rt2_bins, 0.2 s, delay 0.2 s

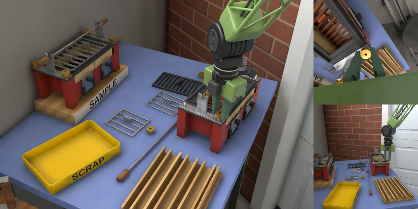R 772 -47 132, 0 0 -100, -96 -27 0, 25. Base. Camera 65 416 797, 74 -29 -60, -35 -94 1

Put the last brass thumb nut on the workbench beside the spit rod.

0 128 128 133 128 128 128 255 128 128 128
